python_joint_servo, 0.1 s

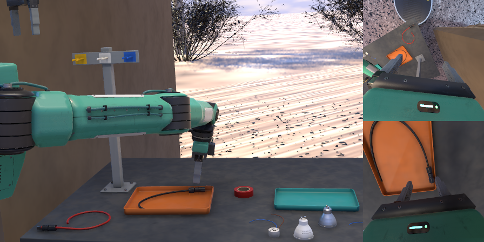R joints 83 5 -98 40 -79 80 -99, 758 -46 70, -10 12 -99, 74 67 0, 61. L joints -9 137 53 111 148 -98 54, 362 223 561, 0 0 -100, 0 100 0, 110. Torso joints 620. Camera -316 -1181 574, 65 73 -20, 73 -68 -6
right.servo_j([1.445, 0.085, -1.707, 0.691, -1.376, 1.395, -1.723])
right.gripper.move(0.061)
left.servo_j([-0.163, 2.399, 0.933, 1.941, 2.577, -1.716, 0.935])
left.gripper.move(0.110)
torso.move(0.620)

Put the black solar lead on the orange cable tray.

right.servo_j([1.515, 0.112, -1.686, 0.748, -1.357, 1.460, -1.687])
right.gripper.move(0.081)
